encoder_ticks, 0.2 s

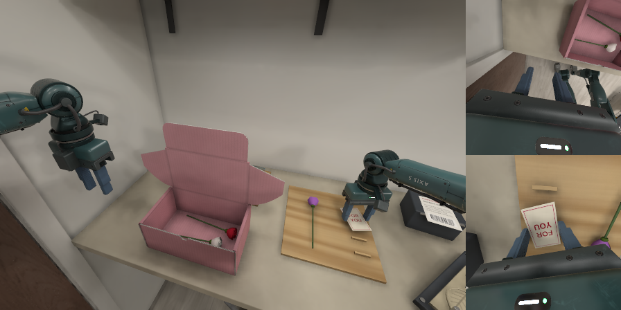R joints 77 44 -93 58 -92 75 -166, 566 -379 35, 0 -1 -100, -1 100 -1, 57. L joints 103 59 -97 95 -83 94 -160, 475 326 228, -1 0 -100, -28 -96 0, 40. Torso joints 381. Base. Camera 119 1 549, 84 2 -54, 2 -100 0
2925,2549,989,2710,998,2902,161,57,3220,2721,949,3130,1108,3122,223,40,381,0,0,2048

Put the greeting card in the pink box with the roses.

2961,2579,992,2799,991,2941,219,55,3220,2721,949,3130,1108,3122,223,40,381,0,0,2048
